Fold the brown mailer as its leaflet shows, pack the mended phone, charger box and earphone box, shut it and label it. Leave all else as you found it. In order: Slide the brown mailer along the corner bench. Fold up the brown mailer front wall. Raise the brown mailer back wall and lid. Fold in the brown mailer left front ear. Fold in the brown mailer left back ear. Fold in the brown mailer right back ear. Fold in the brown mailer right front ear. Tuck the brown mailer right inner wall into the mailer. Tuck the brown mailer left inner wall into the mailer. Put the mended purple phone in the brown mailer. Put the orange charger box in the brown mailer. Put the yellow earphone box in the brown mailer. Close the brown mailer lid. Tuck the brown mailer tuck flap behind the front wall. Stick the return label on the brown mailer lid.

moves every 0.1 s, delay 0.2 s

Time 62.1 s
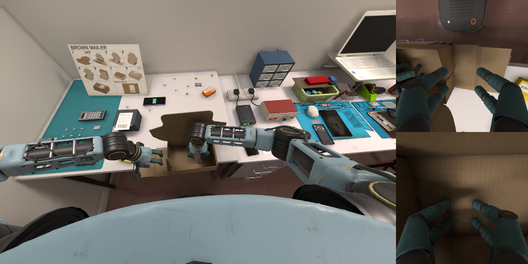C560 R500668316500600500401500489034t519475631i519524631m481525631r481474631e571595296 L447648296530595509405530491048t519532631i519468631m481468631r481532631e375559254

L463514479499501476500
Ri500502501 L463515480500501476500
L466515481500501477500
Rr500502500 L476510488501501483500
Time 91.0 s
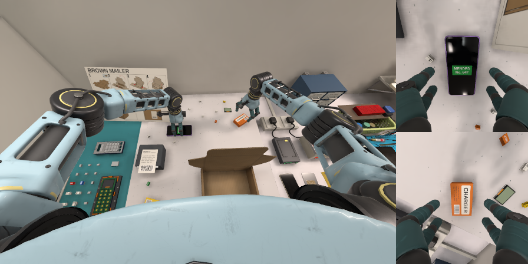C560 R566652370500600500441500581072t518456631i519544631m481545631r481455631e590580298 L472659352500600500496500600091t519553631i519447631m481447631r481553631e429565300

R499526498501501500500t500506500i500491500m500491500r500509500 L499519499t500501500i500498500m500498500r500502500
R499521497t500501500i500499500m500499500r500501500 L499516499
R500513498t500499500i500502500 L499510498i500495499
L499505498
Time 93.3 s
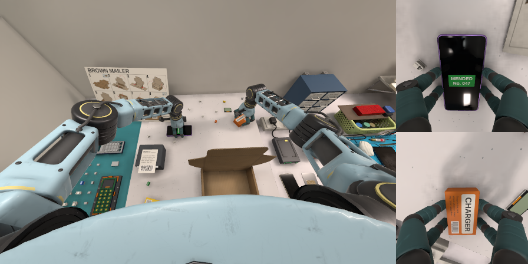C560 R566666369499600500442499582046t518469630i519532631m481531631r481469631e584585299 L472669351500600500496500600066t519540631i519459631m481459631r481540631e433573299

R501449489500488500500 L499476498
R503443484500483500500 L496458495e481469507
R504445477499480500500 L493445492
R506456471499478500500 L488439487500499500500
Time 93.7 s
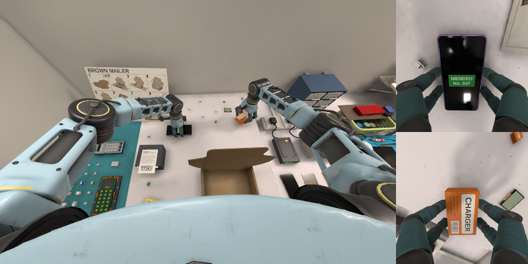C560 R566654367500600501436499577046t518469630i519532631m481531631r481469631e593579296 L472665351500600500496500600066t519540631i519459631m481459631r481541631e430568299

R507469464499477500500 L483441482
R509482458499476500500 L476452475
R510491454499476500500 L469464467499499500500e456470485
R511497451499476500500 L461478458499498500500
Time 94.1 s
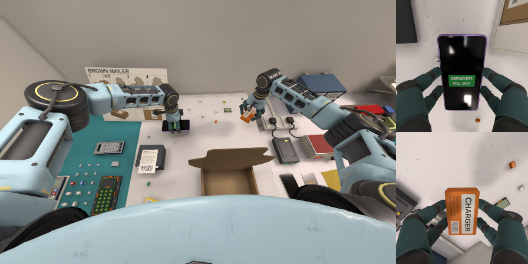C560 R569641359500600501419499559046t518469630i519532631m481531631r481469631e605574289 L468647348500600501495499600065t519540631i519459631m481459631r481541631e417555299

R511499450499476500500 L454489452
R511499449499476500500 L450496448499498500500
R510499452499477500500 L449499447
R507499464499483500500 L449499446499498500500e450501454
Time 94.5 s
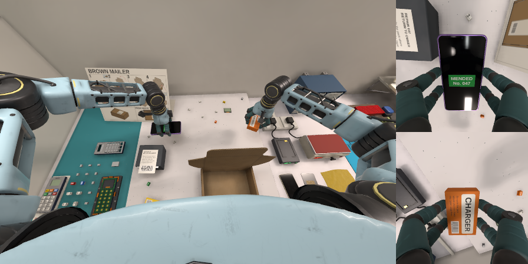C560 R572640345500600501408500538046t518469630i519532631m481531631r481469631e612572281 L458641337500600501494499600065t519540631i519459631m481459631r481541631e405549293

L449500446e451505447
L449500447499498500500e453512440
L451500450e460511437
L464500463
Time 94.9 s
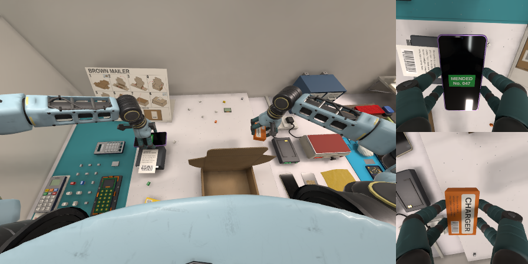C560 R575639333500600500402500518046t518469630i519532631m481531631r481469631e619566273 L439639318500600501492499600065t519540631i519459631m481459631r481541631e384548274

hold
hold
hold
hold
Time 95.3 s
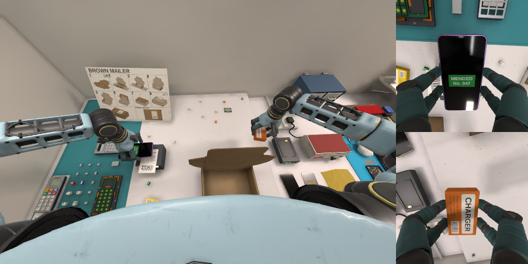C560 R575639333500600500402500518046t518469630i519532631m481531631r481469631e619567273 L429640308500600501491499600065t519540631i519459631m481459631r481541631e378550262

hold
hold
hold
L500499498
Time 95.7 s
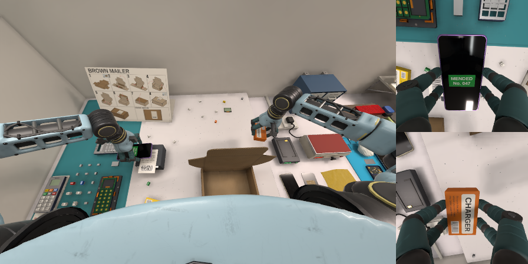C560 R575640333500600500402500518046t518469630i519532631m481531631r481469631e619567273 L429640307500600500491500600065t519540631i519459631m481459631r481541631e377550261

hold
L500499498
L500499498
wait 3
B497498500
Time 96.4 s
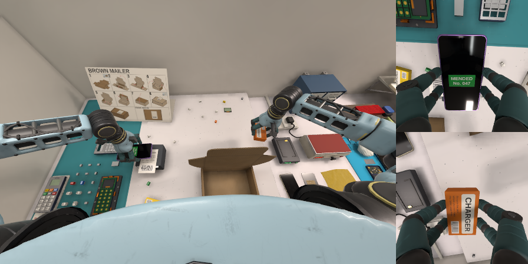C560 R575640333500600500402500518046t518469630i519532631m481531631r481469631e619567273 L429640307500600500491500600065t519540631i519459631m481459631r481541631e377550261

B490492499
B479483497
B469474495
B460467494
B453462493
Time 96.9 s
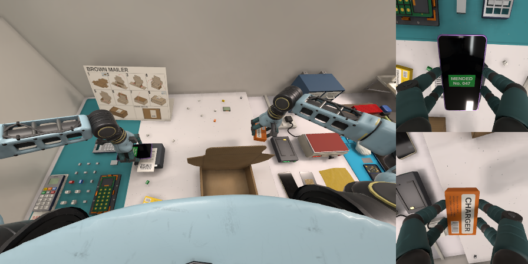C560 R576639332501600499402501518046t518469630i519532631m481531631r481469631e623566268 L429640306500600500491500600065t519540631i519459631m481459631r481541631e381550258

B449459493
B449459493
B453461493
B458465494
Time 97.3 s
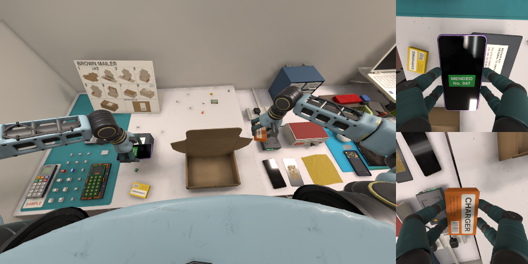C560 R575640333500600500402500518046t518469630i519532631m481531631r481469631e621566270 L428640307500600500491500600065t519540631i519459631m481459631r481541631e379550259

B465471495
B475479496
B486489498
hold
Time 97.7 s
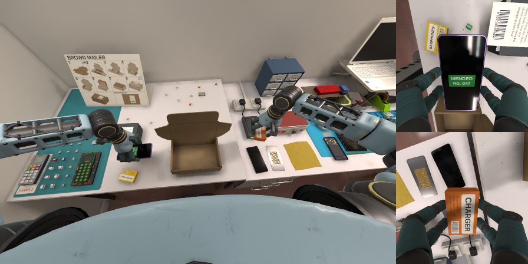C560 R575640334500600500402500518046t518469630i519532631m481531631r481469631e619567273 L428640307500600500491500600065t519540631i519459631m481459631r481541631e377551262

hold
hold
hold
hold
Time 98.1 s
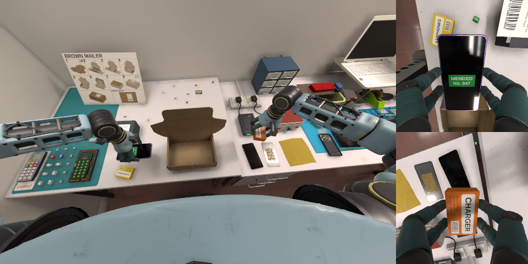C560 R575640334500600500402500518046t518469630i519532631m481531631r481469631e618567274 L428640307500600500491500600065t519540631i519459631m481459631r481541631e377551262

hold
hold
hold
hold
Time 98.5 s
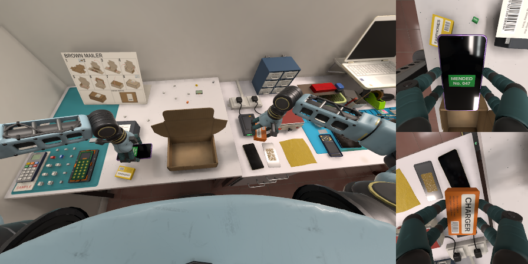C560 R575640333500600500402500518046t518469630i519532631m481531631r481469631e619567273 L428640307500600500491500600065t519540631i519459631m481459631r481541631e377550262

L523499501
L546499502
L566499503
L572499504
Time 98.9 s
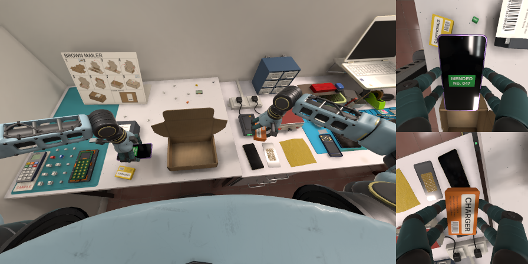C560 R575639333500600500402500518046t518469630i519532631m481531631r481469631e619567273 L432640307500600500491500600065t519540631i519459631m481459631r481541631e380551266

L574499503e546503556
L573499503
L573499503
L572500503
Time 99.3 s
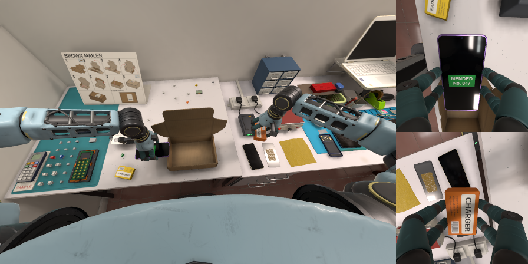C560 R575640333500600500402500518046t518469630i519532631m481531631r481469631e619567273 L451640309499600500491500600065t519540631i519459631m481459631r481541631e389552280

L569502504
L563506504
L552513504
L540521505e541517513
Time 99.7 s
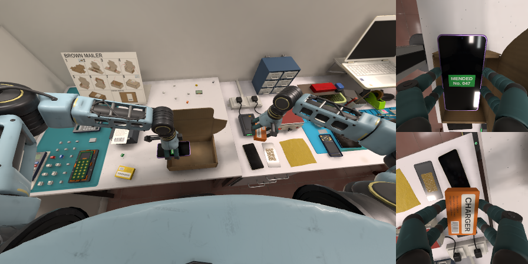C560 R575640333500600500402500518046t518469630i519532631m481531631r481469631e619567273 L475640310499600500491500600065t519540631i519459631m481459631r481541631e407555294

L525531505e531519507
L513539506e524522503
L504542506
L500541505
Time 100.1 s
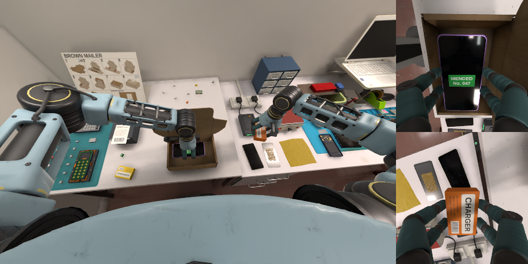C560 R575640333500600500402500518046t518469630i519532631m481531631r481469631e618567273 L490648312499600500491500600065t519540631i519459631m481459631r481541631e423562300

L498537503
L498532502
L498527501
R498499497500499500500 L498522500t500482498i500531494m500530494r500472495
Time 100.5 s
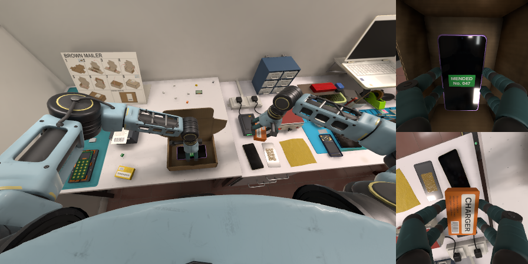C560 R575640333500600500402500518046t518469630i519532631m481531631r481469631e619567273 L491661314500600500491500600065t519540631i519459631m481459631r481541631e427569299

R490499492500492500500 L499514499t500494500i500511500m500510500r500490500
R481499485500484500500 L499507498t500501500i500499500m500499500r500501500
R473499480500478500500 Lt500503500i500497500m500497500r500503500
R470500478500476500500 L499498499t500505500i500495500m500495500r500505500
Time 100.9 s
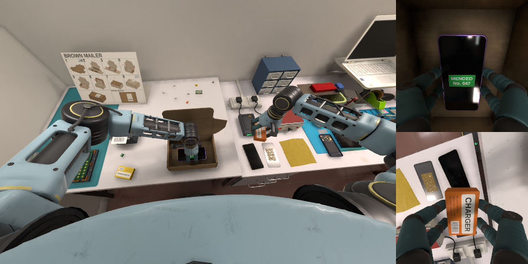C560 R573640332500600500401500514046t518469630i519532631m481531631r481469631e619567273 L491668314500600500491500600067t519541631i519458631m481458631r481541631e428573298

R469500477500476500500 L499486499t500506500i500494500m500494500r500506500
R469500477500475500500 L499471499t500504500i500494500
R470499477500475500500 L499455497i500498500m500498500r500502500e487473505
R469499477500475500500 L498446494t500499500e486469505
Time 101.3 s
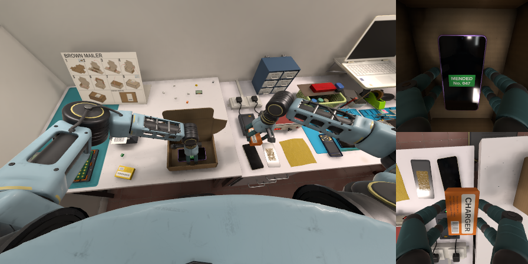C560 R564640325500600500401500487046t518469630i519532631m481531631r481469631e618568273 L491667314500600500491500600078t519547631i519453631m481453631r481547631e427571299

R469499478500475500500 L495442491499501500500t500499500i500501500m500501500e482467503
R469500480500475500500 L488445489e478467500
R468500482499475500500 L473457486499503500500
R467499485499476500500 L458471484500504500500
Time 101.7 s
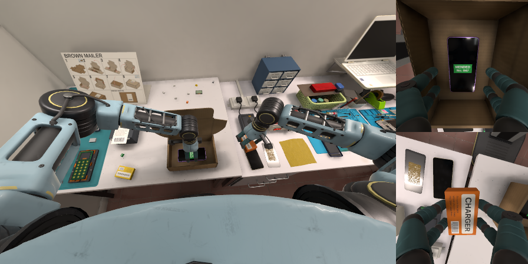C560 R556640319500600500407500463046t518469630i519532631m481531631r481469631e616570275 L491652313500600501491499600080t519547631i519452631m481452631r481548631e423563300

R465499489499476500500 L443485482500505500500
R463499492500476500500 L434494482499505500500
R463499495500475501500 L430498482499506501500
R463499496500475501500 L429500481499506501500
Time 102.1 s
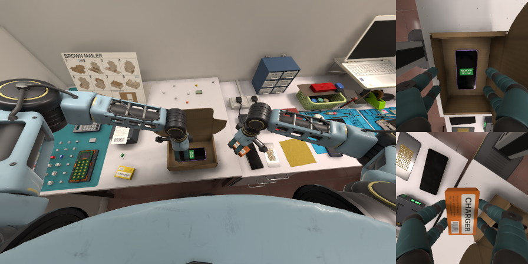C560 R545640314500600499421500439046t518469630i519532631m481531631r481469631e612575279 L480641309501600501495499600079t519547631i519452631m481452631r481548631e410555296

R463499498501475501500 L429500481499506501500
R463499499501475500500 L429500481499506501500
R463499499501476500500 L430500481499506501500
R463499498500476500500 L430501480500506501500e457502427
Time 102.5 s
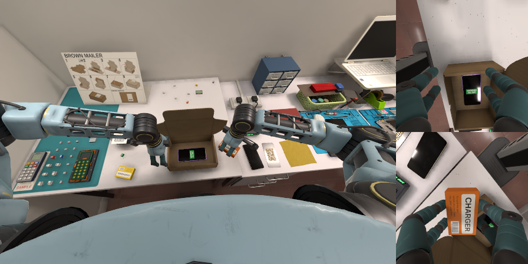C560 R532640313500600500444500417046t518469630i519532631m481531631r481469631e603580288 L455640302501600500502500600079t519547631i519452631m481452631r481548631e387552278

R463499498500476500500 L430501480500506500500e465508421
R463499498500475500500 L430503480500506501500
R463499499500475500500 L434510482500506501500
R464499499500475501500 L440520484500506501500
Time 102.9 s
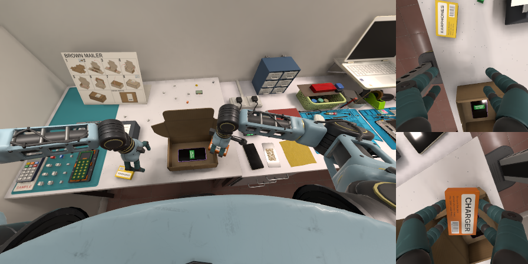C560 R522640313500600500466500406046t518469630i519532631m481531631r481469631e595583293 L435640297501600500508500600079t519547631i519452631m481452631r481548631e377552260

R464500499500475501500 L449536486499506501500
R466500499500477501500 L458545488499506501500
R476500499501483501500 L473537492
L486521495
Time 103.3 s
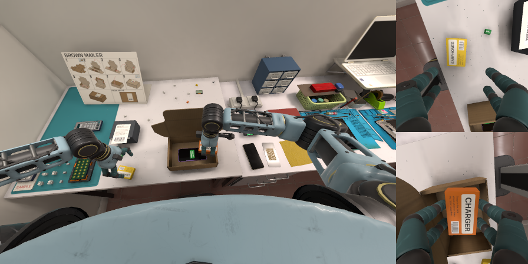C560 R508640313500600499497499400046t518469630i519532631m481531631r481469631e582584300 L414647292501600500516500599079t519547631i519452631m481452631r481548631e373554240

R497499499 L496506498501501501500
hold
R502499499500500500500
R501499499 L501499499
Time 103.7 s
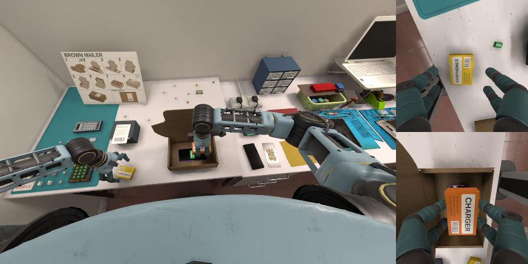C560 R503640312500600500509500400046t518469630i519532631m481531631r481469631e580584301 L409655290501600500519500598079t519547631i519452631m481452631r481548631e373555239

hold
hold
hold
hold
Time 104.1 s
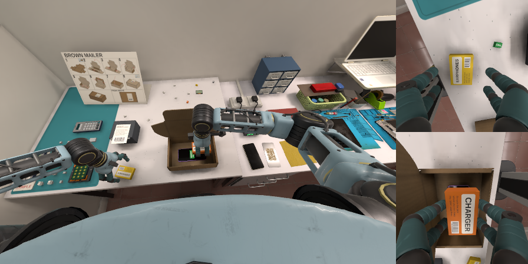C560 R503640313500600500509500400046t518469630i519532631m481531631r481469631e579584301 L408655291500600500519500598079t519547631i519452631m481452631r481548631e373555239

R503500499 L503499500
hold
hold
hold
hold
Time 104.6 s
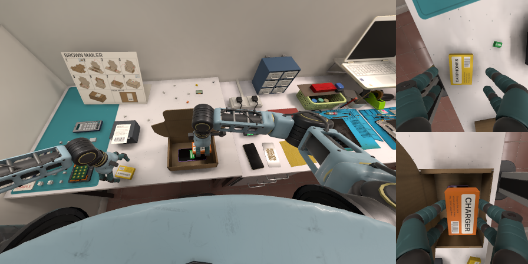C560 R504640313500600500509500400046t518469630i519532631m481531631r481469631e579584301 L409655291500600500519500598079t519547631i519452631m481452631r481548631e373555240

R501516502 L502511499500499500500t500495500i500505500m500505500r500495500
R501532505 L502522499
R501544507 L502529499i500505500m500505500r500495500e504510519
R501544507 L501528499500499500500t500496500i500505500m500505500r500495500
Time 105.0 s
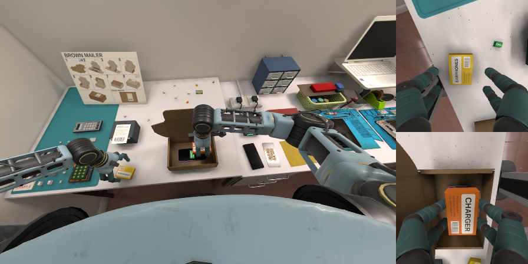C560 R504644313500600500509500400046t518469630i519532631m481531631r481469631e579586301 L409658291500600500518500598073t519544631i519455631m481455631r481545631e373556242

R501539505 L501523498t500499500i500502500m500501500r500498500
R501533502 L501519498t500494500i500505500m500505500r500495500
R501528500 L502512499i500505500m500505500r500495500
R501523500t500507499i500488498m500488498r500511498 L501506499t500495500i500505500m500505500r500495500
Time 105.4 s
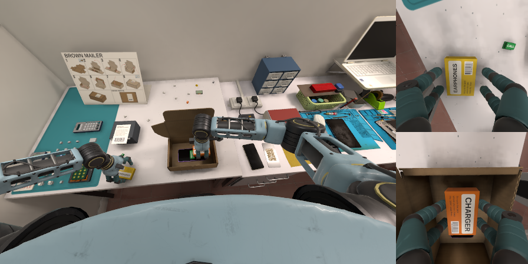C560 R504657315500600500509499400046t518469630i519532631m481531631r481469631e577589299 L409666291500600500517500598066t519541631i519458631m481459631r481542631e374559246

R501515500t500502500i500496500m500496500r500504500 Lt500495500i500505500m500505500r500495500
Rt500499500i500501500m500501500r500499500 Lt500495500i500505500m500505500r500495500
Rt500497500i500503500m500503500r500497500 Lt500495500i500505500m500505500r500495500
Rt500495500i500505500m500505500r500495500 Lt500501500i500500499m500500499r500495500
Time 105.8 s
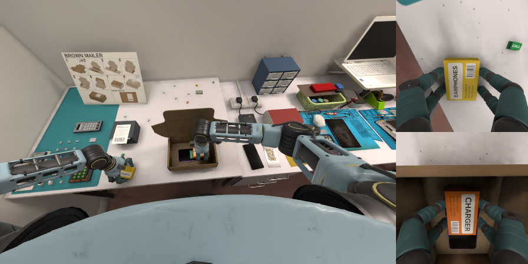C560 R503664316500600500509500400048t518468631i519533631m481533631r481468631e576592297 L409668291500600500517500598054t519534631i519464631m481464631r481535631e374560248

Rt500491500i500508500m500508500r500491500 L501499499t500497499i500506499m500505499
R501500499t500493500i500506500m500506500r500493500 Lt500493499i500512498m500512498r500490498
Rt500497500r500496500 Lt500489498i500517497m500517497r500485497
R501497499i500501500 Li500516498m500516498
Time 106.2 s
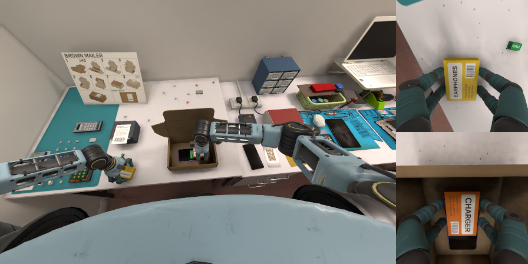C560 R504664316500600500509500400063t518460631i519539631m481539631r481461631e576592297 L409668291500600500517500599052t519533631i519465631m481465631r481533631e374560248

R501484499
R501469499 L501497499
R501453496 L501488499
R503445493t500505500i500494500m500494500r500506500 L502476500
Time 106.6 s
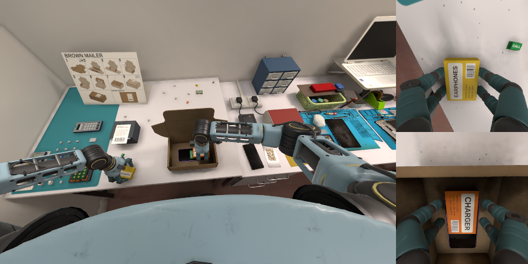C560 R504660316500600500509500400064t518460631i519540631m481540631r481460631e577591298 L409668291500600500517500599050t519532630i519466631m481466631r481533631e374560248

R511445492499503502500i500490500m500490500r500510500 L506460501500499500500
R522451493498507503500t500505500i500495500m500495500r500505500 L510448502500498500500
R538463497497514506500t500505500i500495500m500495500r500505500 L517442503500496500500
R550473500496518508500t500505500i500496500m500496500r500504500 L525444505500496500500
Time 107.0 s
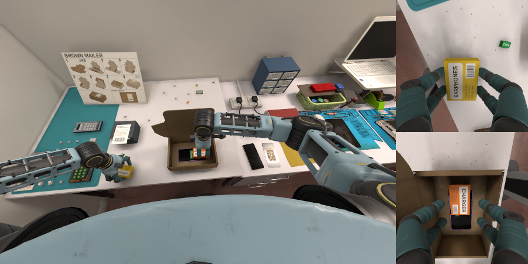C560 R506643314498600500506500400053t518464631i519534631m481534631r481466631e583585299 L410658291500600500516500599050t519532630i519466631m481466631r481533631e373557242

R558481503496522510500t500501500 L536455509500495500500
R561484505496523511500t500505499i500491498m500491498r500509498 L546468512500495501500
R561484506496523511500t500502500i500496499m500496499r500504499 L556482515499494500500
R559483507496521511500i500501500m500501500r500499500 L563491517500494500500e517507565
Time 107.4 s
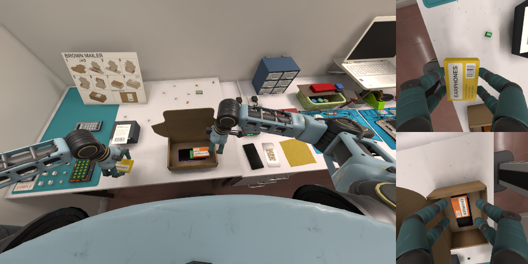C560 R520636314489599498487496401046t518468631i519530631m481530631r481470631e596581294 L418643293500600500512499599050t519532630i519466631m481466631r481533631e373555240

R555477509496517512500 L568497518500494500500e524508572
R549469514497511514500 L569499517500494500500e531507572
R542457521498504516500 L570499517500493499500
R534452525500498517500 L569499517500493499500
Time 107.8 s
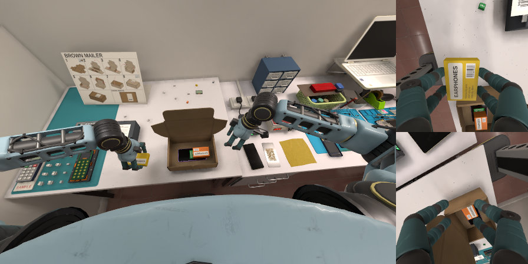C560 R540628318473596497465488407043t518470631i519529631m481529631r481471631e617568276 L441640300499600500504500600050t519532630i519466631m481466631r481533631e379557264

R522461520501496514500 L570499517500493499500
L569499518501494499500
L569499518501494499500
R500498500 L565499516501494499500
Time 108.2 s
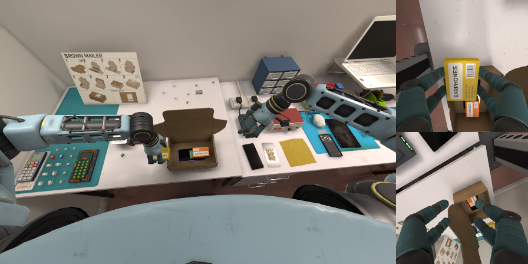C560 R549616325458591496470482406043t518470631i519529631m481530631r481470631e622560269 L463640306499600499496501600050t519532630i519466631m481466631r481533631e394561284

L547500511
L526499505
L508500501
hold
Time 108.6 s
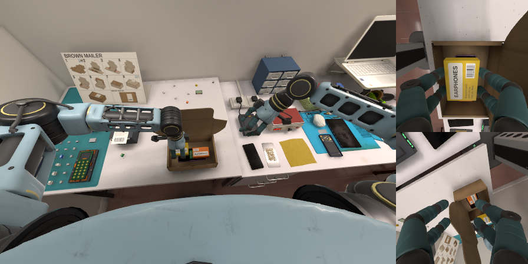C560 R549615325458591496470482406043t518470631i519529631m481530631r481470631e621560268 L480640310499600500491500600050t519532630i519466631m481467631r481533631e408565294

hold
hold
hold
hold
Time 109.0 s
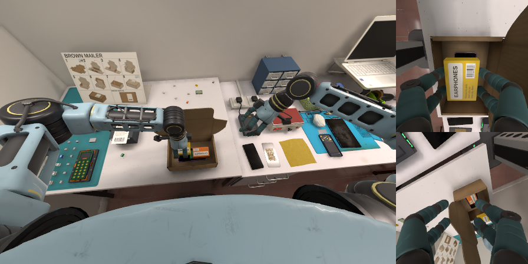C560 R549615325458591496470482406043t518470631i519529631m481530631r481470631e622560269 L481640310500600500491500600050t519532630i519466631m481467631r481533631e409565294

R498500499 L497500500
hold
hold
L498500499
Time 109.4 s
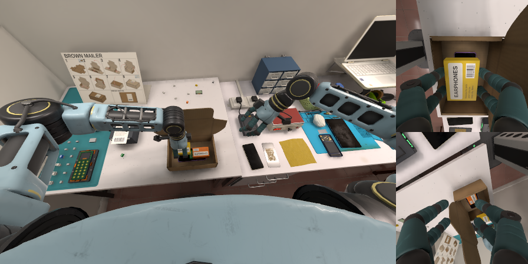C560 R548615325458591496470482406043t518470631i519529631m481530631r481470631e622560269 L480640311500600500491500600050t519532630i519466631m481467631r481533631e408565294

hold
hold
R482498510503499500500 L499513501
R463497522506499500500e483518532 L499527503e507509501
R448496532509498500500 L498538505
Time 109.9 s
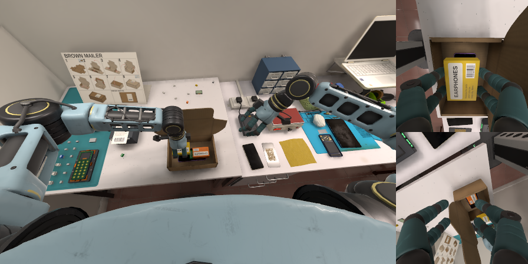C560 R548615325458591496470482406043t518470631i519529631m481530631r481470631e622560269 L480640311500600500491500600050t519532630i519466631m481467631r481533631e408565294

R446496534510498500500 L497540507
R459496524 L497537505
R477497512 L499532503
L499527500
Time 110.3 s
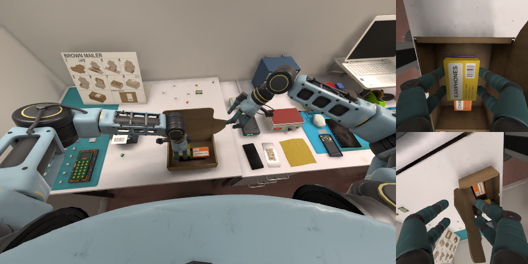C560 R532614335458591504473491404043t518470631i519530631m481530631r481470631e613568283 L480653313500600500491500600050t519532630i519466631m481467631r481533631e412570293

R498499499502500500500 L500523500
L500520500
L499518500t500493499i500511498m500511498r500489498
L499512499t500498500i500504500m500504500r500496500
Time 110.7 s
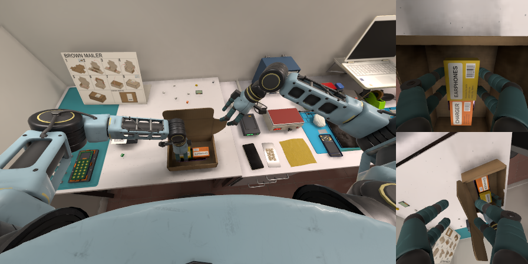C560 R530614337458590505473493404043t518470631i519530631m481530631r481470631e611568284 L480661314500600500491500600050t519532630i519466631m481467631r481533631e413573293

L499506499t500501500i500499500m500499500r500501500
Lt500503500i500497500m500497500r500503500
R500499498 Lt500505500i500495500m500495500r500505500
Lt500509500i500491500m500491500r500509500
